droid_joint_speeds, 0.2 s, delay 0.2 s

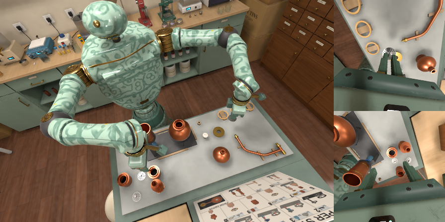R joints 109 20 -87 71 -126 125 -55, 563 -116 253, -1 -1 -100, 89 -45 -1, 74. L joints 106 51 -102 84 -117 102 -130, 549 339 142, 1 1 -100, 75 -66 0, 11. Torso joints 310. Base. Camera 779 -60 804, -54 16 -83, 47 88 -13

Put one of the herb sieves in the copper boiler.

[-0.18, -0.30, -0.08, -0.84, 0.03, -0.29, -0.40, 0.33, 0.21, -0.27, 0.12, 0.29, 0.05, 0.27, 0.42, 0.94, 0.000, 0.000, 0.000, 0.00]
